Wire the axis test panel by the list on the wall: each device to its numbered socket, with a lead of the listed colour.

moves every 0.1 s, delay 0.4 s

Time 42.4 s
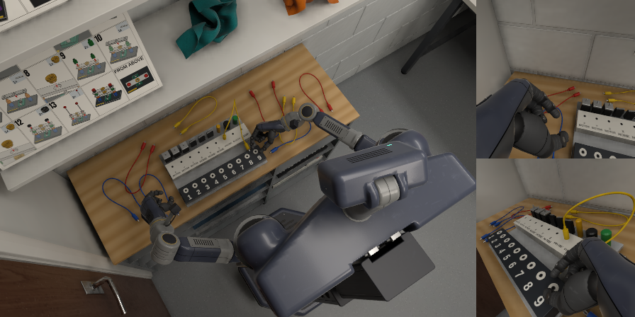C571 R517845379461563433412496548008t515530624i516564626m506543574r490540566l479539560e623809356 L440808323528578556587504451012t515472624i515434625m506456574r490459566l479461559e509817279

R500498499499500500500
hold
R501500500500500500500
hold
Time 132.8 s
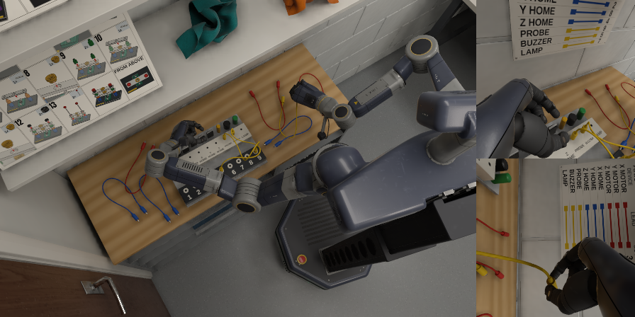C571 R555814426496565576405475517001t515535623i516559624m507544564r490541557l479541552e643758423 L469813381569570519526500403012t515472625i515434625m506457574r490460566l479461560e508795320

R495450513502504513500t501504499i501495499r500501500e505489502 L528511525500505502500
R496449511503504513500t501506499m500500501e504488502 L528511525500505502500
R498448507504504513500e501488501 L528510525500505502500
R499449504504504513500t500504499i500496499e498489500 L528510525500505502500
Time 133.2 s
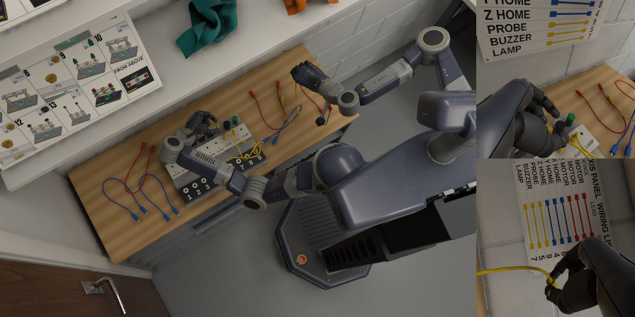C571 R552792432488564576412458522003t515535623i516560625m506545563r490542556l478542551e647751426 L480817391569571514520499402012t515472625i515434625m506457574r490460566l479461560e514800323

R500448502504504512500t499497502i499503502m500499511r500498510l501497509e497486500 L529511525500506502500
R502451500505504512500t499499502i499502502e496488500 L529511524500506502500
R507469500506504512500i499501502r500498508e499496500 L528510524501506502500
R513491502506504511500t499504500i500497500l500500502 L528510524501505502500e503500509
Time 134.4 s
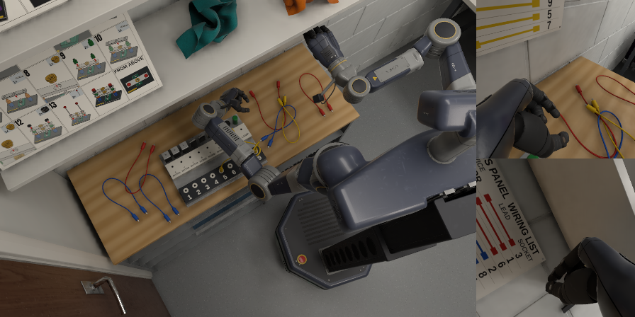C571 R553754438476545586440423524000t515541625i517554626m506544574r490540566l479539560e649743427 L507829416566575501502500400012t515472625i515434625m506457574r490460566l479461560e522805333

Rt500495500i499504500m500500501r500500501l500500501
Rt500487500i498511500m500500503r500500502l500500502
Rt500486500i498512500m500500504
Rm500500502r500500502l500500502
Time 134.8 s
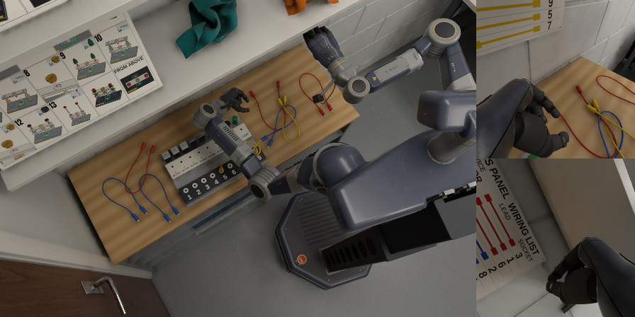C571 R553754438477545586440423524000t515542625i517553626m506544571r490540563l479539557e649743427 L507829416566575501502500400012t515472625i515434625m506457574r490460566l479461560e522805333

hold
hold
hold
R503498495 L508501503500502502500
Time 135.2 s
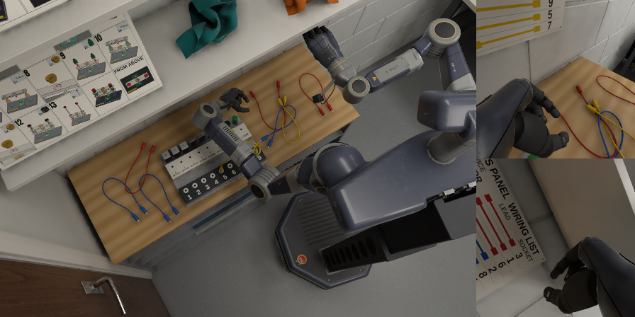C571 R553754438477545586440423524008t515530625i515563626m506544574r490540565l479539559e649743427 L507829416566575501502500400012t515472625i515434625m506457574r490460566l479461560e522805333

R505496488 L518504509500505504500
R506494482499499500500 L524505513500508507500
R508492477496499500500 L522504512501511510500
R512494475494499500500e499497501 L518503510502513512500
R518498475492498499500e504498501 L516503509502514512500
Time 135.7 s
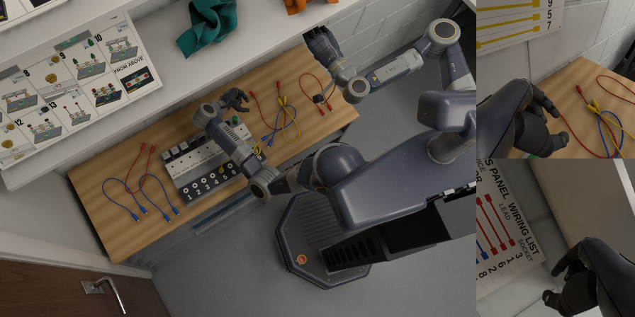C571 R553754437477545586440423524012t515528624i515566626m506544574r490540566l479539560e649743427 L508829417565576500501500400012t515472625i515434625m506457574r490460566l479461560e522805333

R524505480491497499500e514504502 L516503508503514512500
R530513487490497499500e525510503 L516502508504513512500
R533517493488497498500e536513504 L515502507504513511500
R533518495488496498500e539513500 L515502507504513511500
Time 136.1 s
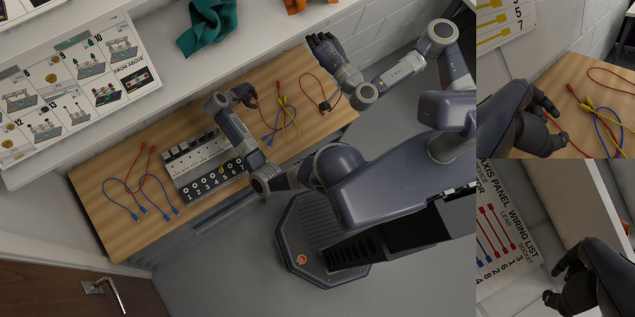C571 R556751428475549583440425526012t515528624i515566626m506544574r490540566l479539560e647743426 L516832422554584492485500401012t515472625i515434625m506457574r490460566l479461560e523804336

R532519495488496498500e544512499 L515503506505513511500
R532519495488496498500 L515503505505514511500
R531518496487496498500 L514502505506514510500
R531519497487496498500 L513502506507513509500
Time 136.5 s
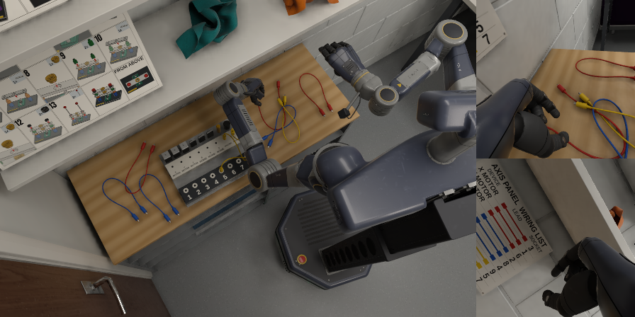C571 R567757422473562573437431535012t515528624i515566626m506544574r490540566l479539560e657746427 L522834425536592487465500406012t515472625i515434625m506457574r490460566l479461560e522803340

R531519497488496498500e554509481 L513503505507513509500
R531519497488496498500e554505475 L514503505507513509500
R531520497487496497500e556503470 L514504505508513509500
R531521497488496497500e555502464 L514504505509513509500
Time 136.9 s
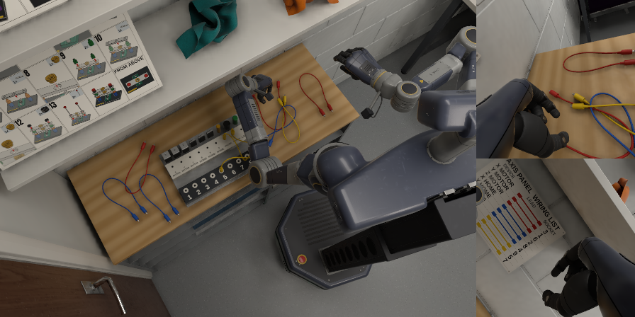C571 R581766420470575559432440543012t515528624i515566626m506544574r490540566l479539560e677752425 L527835428517598489446500416012t515472625i515434625m506457574r490460566l479461560e522803342

R531520497489496498500e552497459 L513504505509513508500
R531520498489496498500 L514505505509514507500
R531520498490497498500 L515506505509514507500
R531520498491497498500 L515507506510513506500
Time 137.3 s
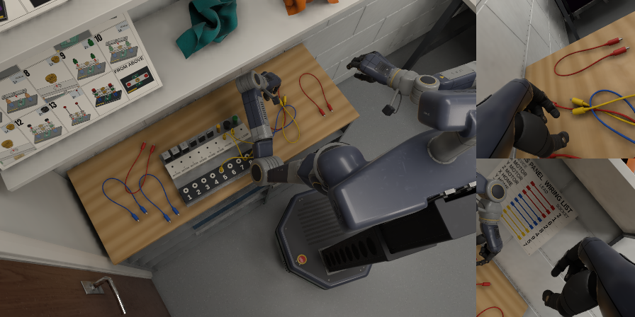C571 R594775418470586542428451549012t515528624i515566626m506544574r490540566l479539560e701755415 L532837431502600497431500428012t515472625i515434625m506457574r490460566l479461560e523803342

R529520497493498498500 L512513505509511505500
R526518497495499499500 L506521502507508504500
R517512498 L502519499504505502500
R507505499
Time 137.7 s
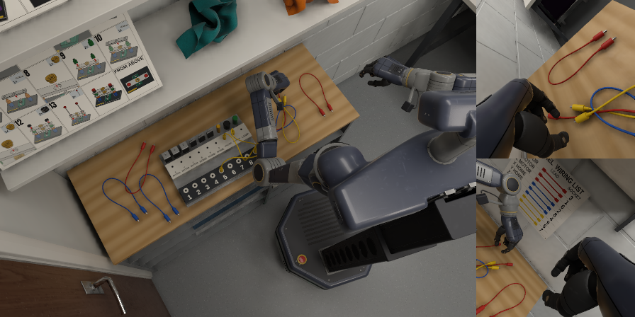C571 R608784417471592526424461552012t515528624i515566626m506544574r490540566l479539560e722753396 L538840435492599512417500444012t515472625i515434625m506457574r490460566l479461560e525804342

hold
hold
hold
hold
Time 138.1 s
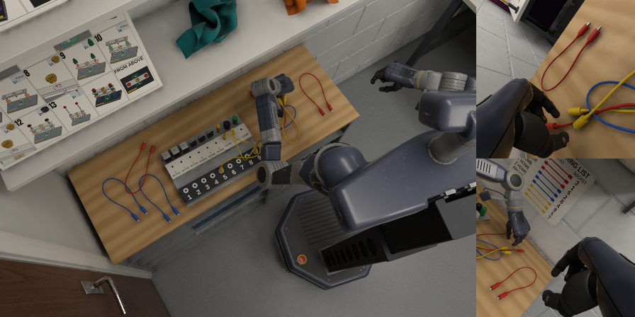C571 R619792416472594519422466553012t515528624i515566626m506544574r490540566l479539560e731746380 L541847436488597523411500455012t515472625i515434625m506457574r490460566l479461560e528807341

hold
R499500498 L499499499
hold
L499500499
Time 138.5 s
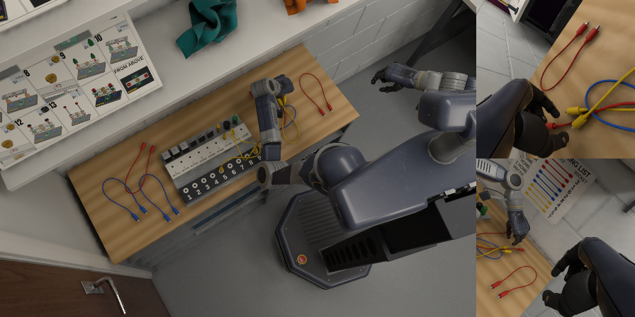C571 R619792416472594519422466553012t515528624i515566626m506544574r490540566l479539560e731746379 L541847436488597523411500455012t515472625i515434625m506457574r490460566l479461560e528807340

hold
hold
L500508498
L500517498500501500500
L500520499
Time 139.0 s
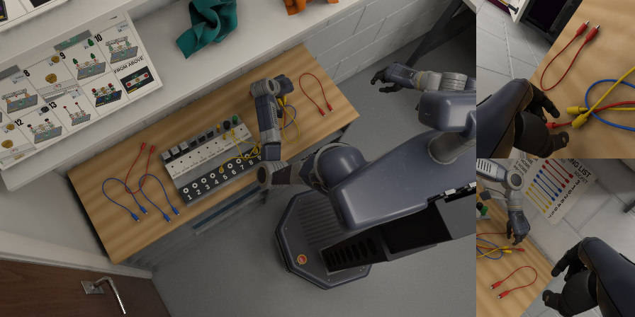C571 R619792416472594519422466553012t515528624i515566626m506544574r490540566l479539560e731746380 L541847436488597523411500455012t515472625i515434625m506457574r490460566l479461560e528807340

L499516499
L499509499
L498504498500499500500
L496502495501493500500e502503492
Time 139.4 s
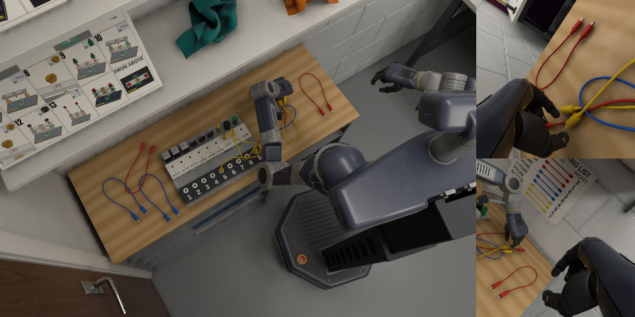C571 R619792415472594519422466553012t515528624i515566626m506544574r490540566l479539560e731746380 L541852436489597523410500456012t515472625i515434625m506457574r490460566l479461560e529807340

L494501493501487500500
L493500491500484500500
L493500490500484500500
L494500490500485500500
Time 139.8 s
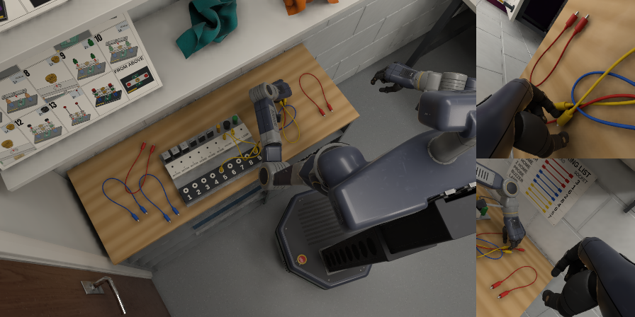C571 R619792416472594519422466553012t515528624i515566626m506544574r490540566l479539560e731746380 L540856436488597523411500454012t515472625i515434625m506457574r490460566l479461560e530808340

L495499490500487500500
L498494494500492500500
L501488498
L501481500
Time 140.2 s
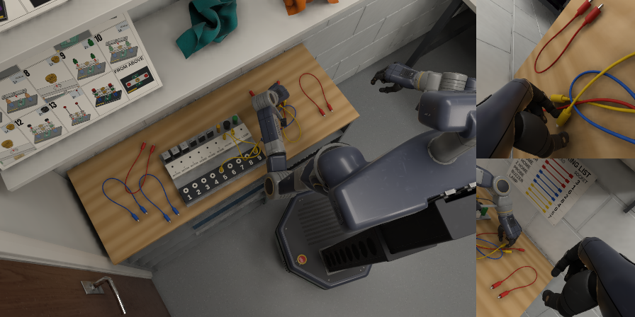C571 R619792415472594519422466553012t515528624i515566626m506544574r490540566l479539560e731746380 L537856432483597520424500435012t515472625i515434625m506457574r490460566l479461560e534811333

L500477500
L500484499
hold
hold
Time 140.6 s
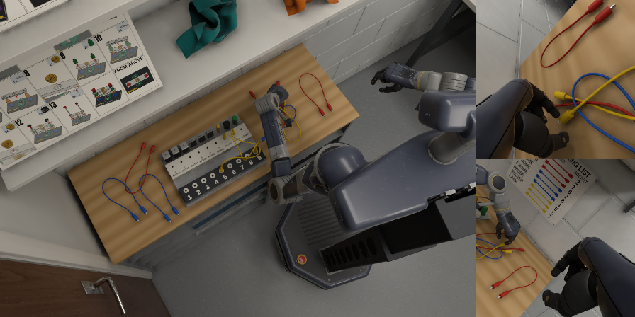C571 R619792416472594519422466553012t515528624i515566626m506544574r490540566l479539560e731746380 L537853430482597518431501428012t515472625i515434625m506457574r490460566l479461560e539813329

hold
hold
hold
L499500500
hold
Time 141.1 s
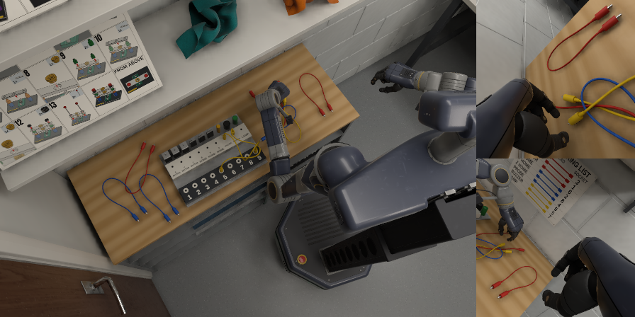C571 R619792416472594519422466553012t515528624i515566626m506544574r490540566l479539560e731746380 L537848430482597518431500428012t515472625i515434625m506457574r490460566l479461560e537812330

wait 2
L500490499500500501500
L501480498502500502500
L501473498506501506500
L501472497509503509500
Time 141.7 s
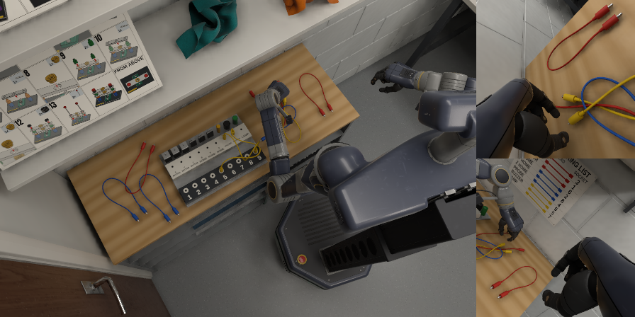C571 R619792416472594519422466553012t515528624i515566626m506544574r490540566l479539560e731746380 L536848431482597518431500428012t515472625i515434625m506457574r490460566l479461560e537812330

L502473497510503511500
L503478497511503511500
L506496497512503511500
L509515497512503511500
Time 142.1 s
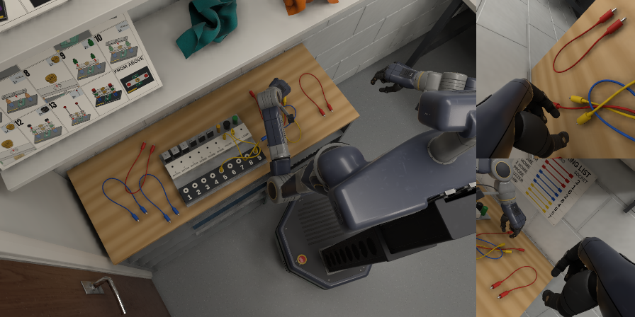C571 R619792416472594519422466553012t515528624i515566626m506544574r490540566l479539560e731746380 L537841431477595522430500428012t515472625i515434625m506457574r490460566l479461560e538812330

L509525498512503511500
L508529498511503510500
L505531498508502508500
L502529498505501505500
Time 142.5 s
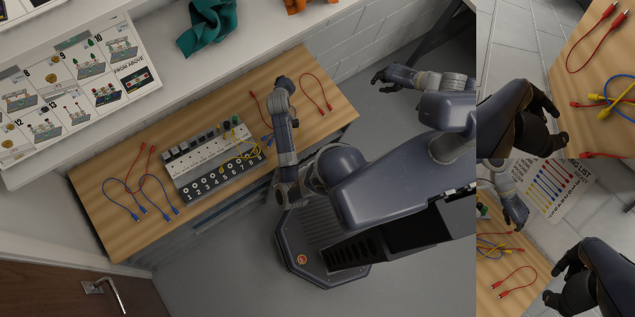C571 R619792416472594519422466553012t515528624i515566626m506544574r490540566l479539560e731746380 L538833430464585539427500432012t515472625i515434625m506457574r490460566l479461560e545815324

L500518498503501502500
L499506498501500501500
hold
hold
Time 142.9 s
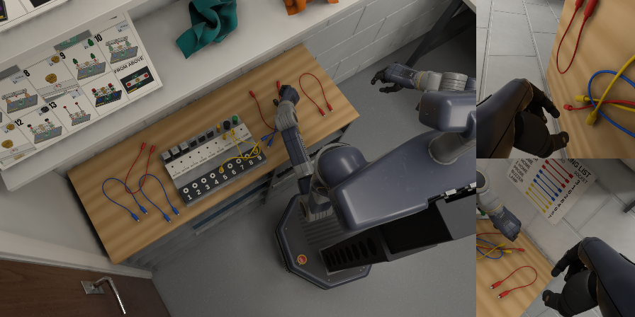C571 R619792416472594519422466553012t515528624i515566626m506544574r490540566l479539560e731746380 L540844430455572552424500435012t515472625i515434625m506457574r490460566l479461560e564816316

L501507497500501499500
L502514496
L501516496
L500514498500500499500
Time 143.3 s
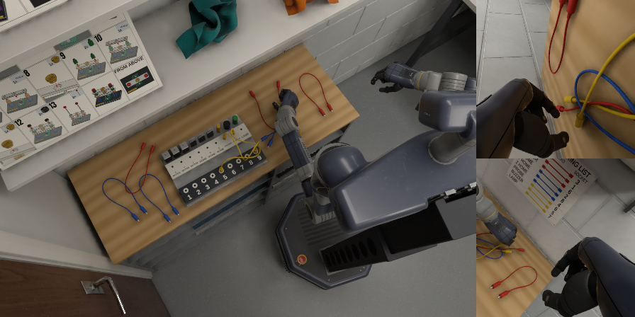C571 R619792416472594519422466553012t515528624i515566626m506544574r490540566l479539560e731746380 L540849430453570554424499435012t515472625i515434625m506457574r490460566l479461560e568816315

L500511499
L499508499
L500504499500501500500
hold
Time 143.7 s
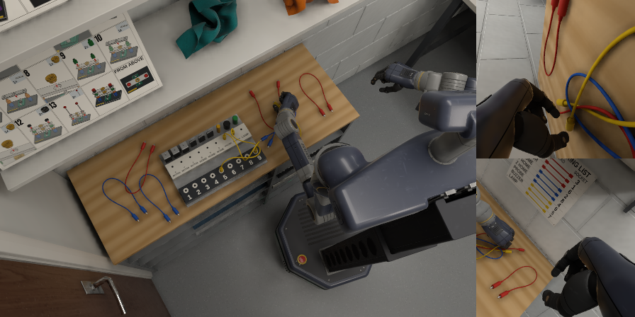C571 R619792416472594519422466553012t515528624i515566626m506544574r490540566l479539560e731746380 L541854429454570554424500435012t515472625i515434625m506457574r490460566l479461560e569816315

hold
Li500501500
hold
hold
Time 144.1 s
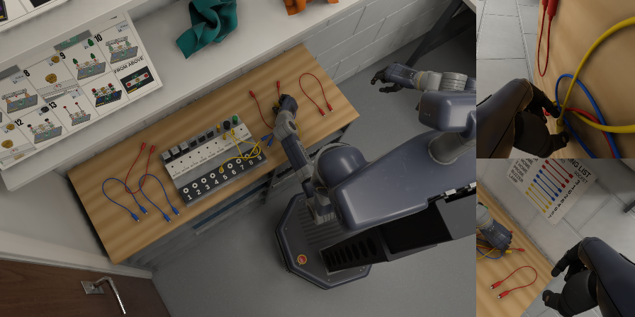C571 R619792416472594519422466553012t515528624i515566626m506544574r490540566l479539560e731746380 L541858429455571555423501436012t515472625i515434625m506457574r490460566l479461560e569816315

Lt500497500i500502500
Lt500494500i500505500
Lt500494500i501505500
Lt500494500i501506500
